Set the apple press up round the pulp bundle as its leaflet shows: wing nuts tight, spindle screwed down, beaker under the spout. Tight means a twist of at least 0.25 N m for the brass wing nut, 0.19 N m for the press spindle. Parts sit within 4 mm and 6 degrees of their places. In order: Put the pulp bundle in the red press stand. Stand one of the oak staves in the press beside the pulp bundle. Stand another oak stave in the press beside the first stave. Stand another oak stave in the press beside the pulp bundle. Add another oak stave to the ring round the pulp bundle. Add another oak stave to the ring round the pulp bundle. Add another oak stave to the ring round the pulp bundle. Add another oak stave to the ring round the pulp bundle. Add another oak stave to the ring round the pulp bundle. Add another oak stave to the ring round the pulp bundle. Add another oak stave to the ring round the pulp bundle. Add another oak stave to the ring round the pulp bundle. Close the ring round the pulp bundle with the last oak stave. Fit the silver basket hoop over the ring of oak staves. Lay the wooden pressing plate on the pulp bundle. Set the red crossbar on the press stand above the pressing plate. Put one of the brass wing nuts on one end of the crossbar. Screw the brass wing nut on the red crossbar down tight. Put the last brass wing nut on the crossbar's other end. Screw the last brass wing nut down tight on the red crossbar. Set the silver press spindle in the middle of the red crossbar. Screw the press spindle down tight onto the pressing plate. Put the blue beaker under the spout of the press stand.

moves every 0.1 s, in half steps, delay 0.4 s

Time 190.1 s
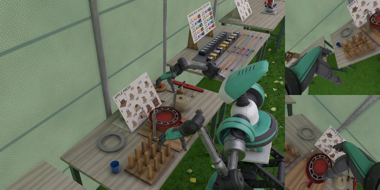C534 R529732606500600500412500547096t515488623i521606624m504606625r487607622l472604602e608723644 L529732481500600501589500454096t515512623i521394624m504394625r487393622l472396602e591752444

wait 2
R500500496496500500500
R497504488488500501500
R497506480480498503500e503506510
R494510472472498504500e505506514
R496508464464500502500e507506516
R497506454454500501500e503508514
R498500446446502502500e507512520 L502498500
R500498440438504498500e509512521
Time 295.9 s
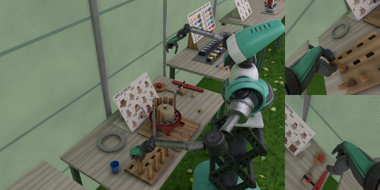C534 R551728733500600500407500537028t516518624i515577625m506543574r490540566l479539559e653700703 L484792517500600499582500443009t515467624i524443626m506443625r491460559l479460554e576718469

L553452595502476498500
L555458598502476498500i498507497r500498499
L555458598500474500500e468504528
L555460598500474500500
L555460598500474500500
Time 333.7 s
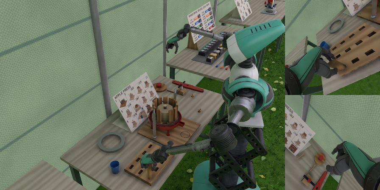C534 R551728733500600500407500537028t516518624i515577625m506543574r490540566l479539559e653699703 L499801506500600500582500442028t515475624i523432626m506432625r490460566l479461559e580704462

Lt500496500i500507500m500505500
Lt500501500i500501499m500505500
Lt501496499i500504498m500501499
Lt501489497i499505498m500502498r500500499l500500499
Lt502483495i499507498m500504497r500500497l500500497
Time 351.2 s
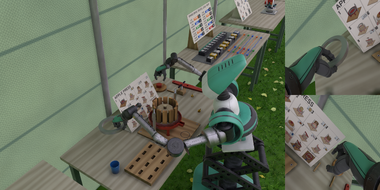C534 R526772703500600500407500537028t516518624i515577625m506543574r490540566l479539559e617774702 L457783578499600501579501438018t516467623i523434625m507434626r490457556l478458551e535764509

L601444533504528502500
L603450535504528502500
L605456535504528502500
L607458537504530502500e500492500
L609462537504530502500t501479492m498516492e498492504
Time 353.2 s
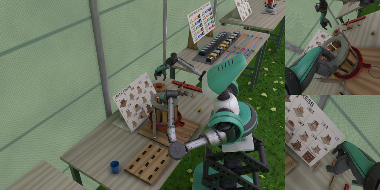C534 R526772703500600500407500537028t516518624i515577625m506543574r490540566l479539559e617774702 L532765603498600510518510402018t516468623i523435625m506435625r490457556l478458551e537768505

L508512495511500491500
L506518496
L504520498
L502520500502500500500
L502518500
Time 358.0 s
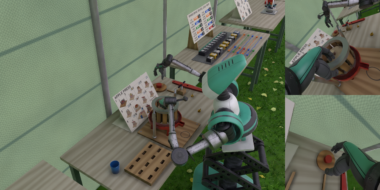C534 R526790743501600499442501581069t515506625i523589626m506590625r490540566l479539560e616775702 L533772603502599515518515403040t515481624i524426625m507425625r490459562l479460556e540775501

R500540506 L443496402494474498500r500501501l500500501e531490426
R500514500 L439512400494474498500e539498425
L439522402494474498500r500501501
L439524402494472498500
L441522400494472498500l501501501
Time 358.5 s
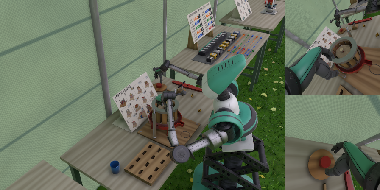C534 R526808757500600499458501591070t515505625i523589626m506589625r490540566l479539560e612779699 L525758590501599513530513405042t515482624i524425625m506425625r490459565l478460558e540766497

L439522400492474499500
L439522402492474499500
L439522402494474500500
L441524402494474500500
L441522402494474498500
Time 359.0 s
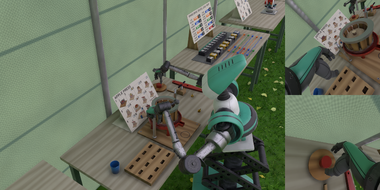C534 R526809757500600500458500591070t515505625i523589626m506589625r490540566l479539560e612780699 L510763565500600509551508414042t515482624i524425625m506425625r490460566l479461560e551766479

L441522404494474498500
L441520406494474500500
L452518421494478500500
L464512442496484500500e513490489
L480508467496490500500
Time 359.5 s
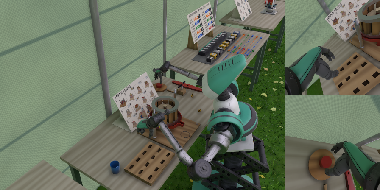C534 R526809757500600500458500591070t515505625i523589626m506589625r490540566l479539560e612780699 L495769540500600504569503428042t515482624i524425625m506425625r490460566l479461560e561764469

L493502488498496500500
hold
hold
L500498500
R502506500
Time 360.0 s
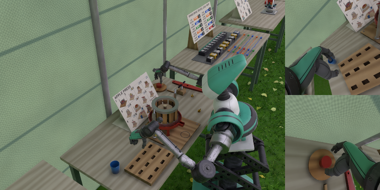C534 R526808757500600500458500591070t515505625i523589626m506589625r490540566l479539560e612780699 L485772525500600501579500438042t515482624i524425625m506425625r490460566l479461560e565762466

R502520498
R504534498
R504546498
R504550498
R502542498
R502528498
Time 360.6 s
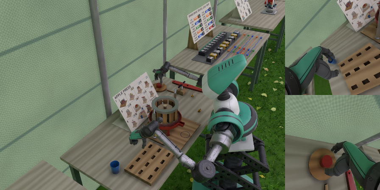C534 R526811757500600500458500591070t515505625i523589626m506589625r490540566l479539560e613780699 L485772525500600500579500439042t515482624i524425625m506425625r490460566l479461560e565762466

R502514500
hold
hold
hold
Rt500504500i500496500m500495500
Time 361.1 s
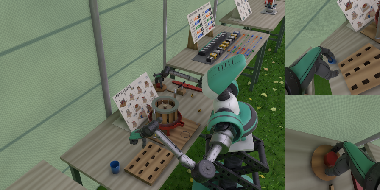C534 R527821756500600500458500591070t515505625i523589626m506589625r490540566l479539560e614784698 L485772525500600500579500439042t515482624i524425625m506425625r490460566l479461560e565762466

hold
Rt500504500i500496500m500495500
Rt500504500i500496500m500495500
Rt500504500i501496500m501495500
Rt500504500i501496500m501495500
Rt500504500i500495500m500495500
Rt500504500i500495500m500495500
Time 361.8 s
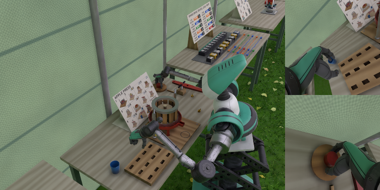C534 R527821756500600500458500591062t515508625i523585626m506585625r490540566l479539560e614784698 L485772525500600500579500439042t515482624i524425625m506425625r490460566l479461560e565762466

Rt500504500i500495500m500498500
Rt500504500i500500499m500501500
Rt500503500i500498500m500498500
Rt501512498i499493499m500492498r500500498l500500498
Rt502522496i499487499m499488497r500500497l501500497
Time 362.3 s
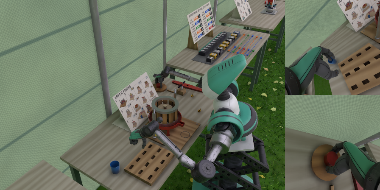C534 R527821757500600500458500591051t515513625i524579626m506579625r490540566l479539560e614784698 L485772525500600500579500439042t515482624i524425625m506425625r490460566l479461560e565762466

Rt502525494i498486497m499487496r500500497
Rt502526494i498485497m499486496r500500497l501501497
Rm500486496r500500497
R500490500r500500497l501500498
R500472500r500500497l500500498
R500450500
R500430498t501526494r500501497l500500498
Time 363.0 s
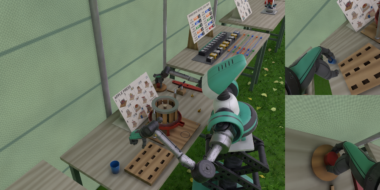C534 R527821756500600500458500591044t515517624i524576625m506576625r490540563l479539557e614784698 L485772525500600500579500439042t515482624i524425625m506425625r490460566l479461560e565762466

R501414492e497472512
R501398484500498500500l500501498e497466512
R502390472500496500500
R501390456500492500500r499501499
R502396442500490500500
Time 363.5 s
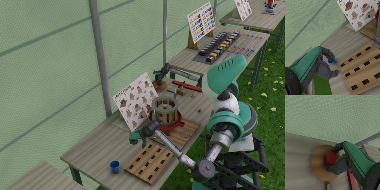C534 R527812756500600500458500591044t515517625i524576625m506576625r490540558l479540553e614782699 L485772525500600500579500439042t515482624i524425625m506425625r490460566l479461560e565762466

R501404430500488500500l500501499
R503414420500486500500r500501499
R504424410498484500500
R503432404498484500500
R503438398498482498500
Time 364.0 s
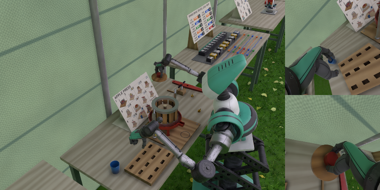C534 R527786746500600501454499589044t515517624i524576625m506576625r490542557l478541552e613775701 L485772525500600500579500439042t515482624i524425625m506425625r490460566l479461560e565762466

R501446394500482498500e482492497
R500452390500480500500e490480503
R502458388500480500500e499466508
R504462387498480500500e499458508
R504466385498482500500e492456507
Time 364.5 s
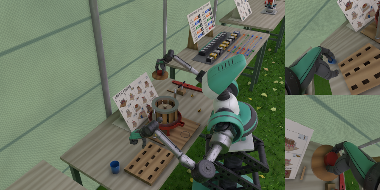C534 R528769723500600500442500581044t515517624i524576625m506576625r490542556l478542551e611772701 L485772525500600500579500439042t515482624i524425625m506425625r490460566l479461560e565762466

R502466386498480500500e486456503
R502466386498480498500e478456500
R502464386498480498500e474452496
R504466385498480500500e467452490
R502466384498480500500e463450487
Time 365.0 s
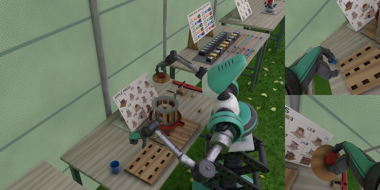C534 R528761699499600501431499572044t515517624i524576625m506576625r490542556l478542551e609764703 L485772525500600500579500439042t515482624i524425625m506425625r490460566l479461560e565762466

R502466386498480500500e461446483
R502466386498480500500e462436479
R502466386498480500500e462436475
R504468383498480500500e464428468
R504478383500482500500e465428464
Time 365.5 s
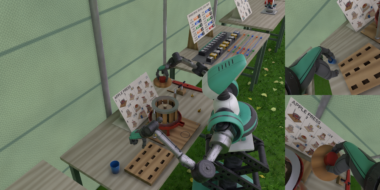C534 R529752668500600501419500558044t515517624i524576625m506576625r490542556l478542551e602753701 L485772525500600500579500439042t515482624i524425625m506425625r490460566l479461560e565762466

R504494385500482500500e473432464 Le500496500
R503518396498482500500e482444469
R502554418498486500500e485474479
R502570444498490500500
R502570472
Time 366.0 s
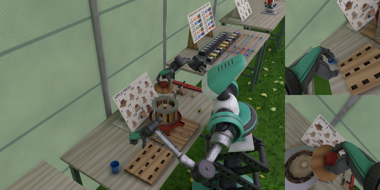C534 R529746639500600501410500544044t515517624i524576625m506576625r490542556l478542551e593736694 L485772525500600500579500439042t515482624i524425625m506425625r490460566l479461560e565763466

R501548490
hold
R502504500
hold
hold
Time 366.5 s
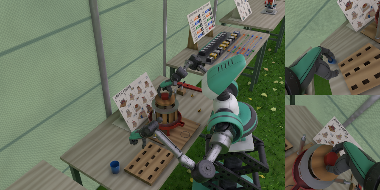C534 R530760624500600500407500536044t515517624i524576625m506576625r490542556l478542551e588731689 L485773525500600500579500439042t515482624i524425625m506425625r490460566l479461560e565762466

R500502500
R500506502498500500500
R502512502
R502514500
R502514498
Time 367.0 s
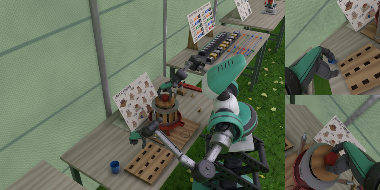C534 R530762623500600500407500536044t515517624i524576625m506576625r490542556l478542551e588733690 L485772525500600500579500439042t515482624i524425625m506425625r490460566l479461560e565762466

R500514498
R500516500
R502518500
R502522500
R502524500
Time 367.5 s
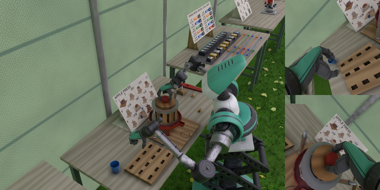C534 R530765623500600499407500536044t515517624i524576625m506576625r490542556l478542551e588734691 L485772525500600500579500439042t515482624i524425625m506425625r490460566l479461560e565762466

R502526500
R500524500
R500520500e502506504
R502516500e502502502
R502510500e502500502
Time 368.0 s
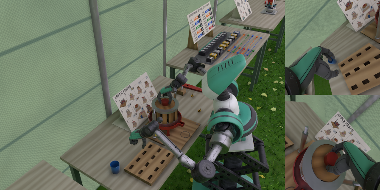C534 R530771623500600499407500536044t515517624i524576625m506576625r490542556l478542551e588737692 L485772525500600500579500439042t515482624i524425625m506425625r490460566l479461560e565762466

R500506500e500504502
R500500500
hold
hold
hold
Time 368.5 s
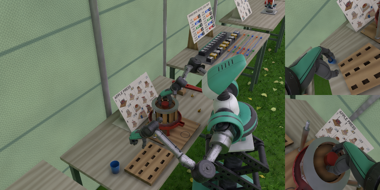C534 R530776623500600499407501536044t515517624i524576625m506576625r490542556l478542551e589739692 L485773525500600500579500439042t515482624i524425625m506425625r490460566l479461560e565762466

R500500500t501514498i500493499m500493499
R500498500t500501500i500500501m500499500
Rt500499500i500501500m500501500
Rt500499500i499502500m500502500
R502498500t500499500m500502500
R502496500t500498500i500503500m500503500
Rt500492500i500508500m500508500r500500503l500499503
R500494500t500490500i500510500m500509500r500499504
R500476500t500493500i500507500r500497504l501498506
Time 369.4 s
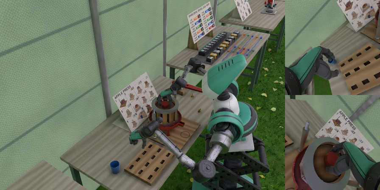C534 R530776623500600499407501536049t514514625i523578626m506578625r490542556l478542551e589739692 L485772525500600500579500439042t515482624i524425625m506425625r490460566l479461560e565762466

R500452500r500499505l500499504
R500426500l500500503e501466492
R502414500t501500500r500500504l500500502
R502422500r500500502
R502444500r500500502l501500501
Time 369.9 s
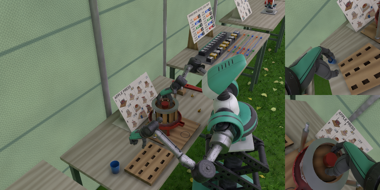C534 R530773623500600499407500536068t514505625i523588626m506588626r490540560l478540555e589738692 L485772525500600500579500439042t515482624i524425625m506425625r490460566l479461560e565762466

R500470500l501500501
Rr500500501
hold
Rl500499501
hold
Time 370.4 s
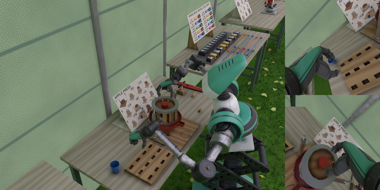C534 R530756623500600499407500536068t515505625i523588626m506588626r490540565l478540558e589731690 L485772525500600500579500439042t515482624i524425625m506425625r490460566l479461560e565762466

B500498496
B500493485
B500485468
B500477451
B500470438
B499466429
B499465426
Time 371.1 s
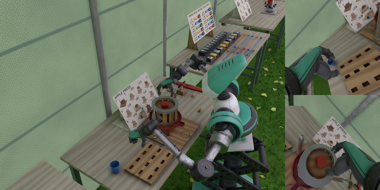C534 R531756625500600500407500537068t515505625i523588626m506588626r490540566l479539560e590731691 L484773527500600501578500437042t515482624i524425625m506425625r490460566l479461560e563762468

B498467427
B499469434
B499474445
B500481460
B500490477
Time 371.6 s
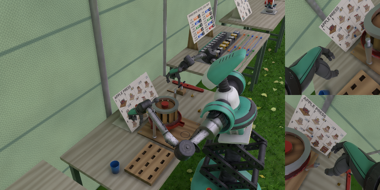C534 R551756666500600499419501558068t515505625i523588626m506588626r490540566l479539560e620731713 L483772582500600500561500421042t515482624i524425625m506425625r490460566l479461560e547762500

hold
hold
hold
hold
R504500504500498500500
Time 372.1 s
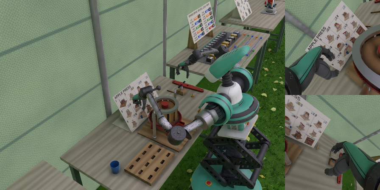C534 R568756688499600499428501569068t515505625i523588626m506588626r490540566l479539560e647731725 L489772614500600500549500413042t515482624i524425625m506425625r490460566l479461560e539762528

R505506512500492500500
R508514524500484500500
R515524541500472500500
R520532553500464500500
R522534561500462500500
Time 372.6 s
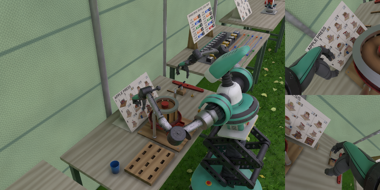C534 R568756687500600499427500569068t515505625i523588626m506588626r490540566l479539560e647731725 L488772614500600500549500413042t515482624i524425625m506425625r490460566l479461560e539762528

R522534561500462500500
R522534561500460502500
R520534561500460502500
R522534561500460500500
R522534561500460500500
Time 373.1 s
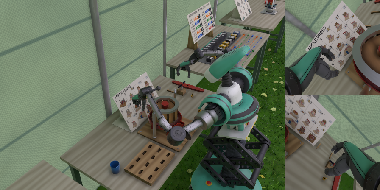C534 R571762697500600499413501550068t515505625i523588626m506588626r490540566l479539560e661739729 L488772613500600500549500413042t515482624i524425625m506425625r490460566l479461560e539762528

R522536559500460500500
R520534561500460500500
R520534561500460500500
R520534561500460502500
R522536559500460502500
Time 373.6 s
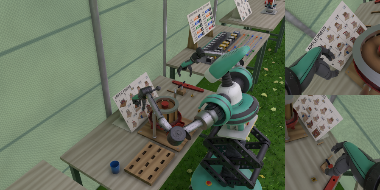C534 R577771712500600500402500518068t515505625i523588626m506588626r490540566l479539560e679748729 L488772613500600500549500413042t515482624i524425625m506425625r490460566l479461560e539762528

R522536559500460500500
R520534559500458500500e494502502
R520534559500458500500
R520534561502460500500
R522536561502460500500
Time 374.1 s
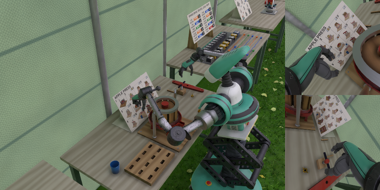C534 R582781729500600499402499480068t515505625i523588626m506588626r490540566l479539560e686751727 L488772613500600500549500413042t515482624i524425625m506425625r490460566l479461560e539762528

R522536559500460500500
R520538559500460500500
R520544559500460500500
R520554559502460500500
R520568555502462500500
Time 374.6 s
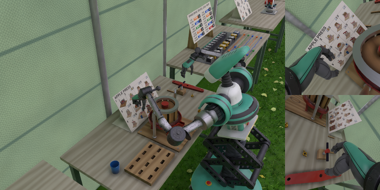C534 R587789742500600500413500450068t515505625i523588626m506588626r490540566l479539560e683753728 L488772613500600500549500413042t515482624i524425625m506425625r490460566l479461560e539762528

R515580547502466500500
R510576531500478500500
R505560516502490500500
R502534506502496500500
hold
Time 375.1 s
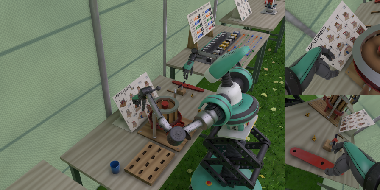C534 R593803758500600499437499422068t515505625i523588626m506588626r490540566l479539560e672757730 L488772613500600500549500413042t515482624i524425625m506425625r490460566l479461560e539762528

hold
hold
hold
R502498500
hold
